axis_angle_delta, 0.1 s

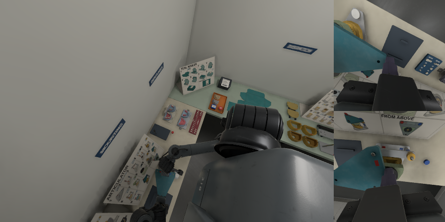R 198 -68 156, -2 8 -100, 27 -96 -9, 0. L 152 103 157, 3 -8 -100, -26 96 -8, 0. Base. Camera 188 -58 1018, 21 -43 -88, -90 -43 0

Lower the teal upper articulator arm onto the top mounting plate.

right position: 1.3 -0.5 0.2; rotation: 0.15 0.00 0.99 7.6; gripper: 0.0
left position: -0.5 -2.1 0.2; rotation: -0.12 -0.06 0.99 7.6; gripper: 0.0
base: 0.0 0.0 0.0
